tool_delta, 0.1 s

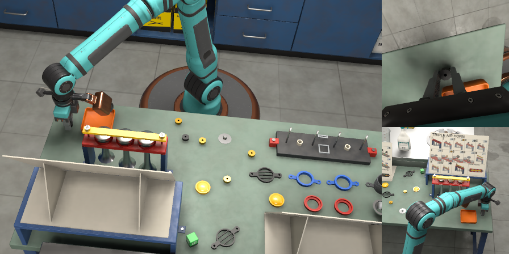R -365 1350 1123, 0 100 1, 9 -1 100, 24. Camera 1374, 4 77 64, 100 -5 0

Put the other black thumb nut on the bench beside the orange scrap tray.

R500500510500500500491
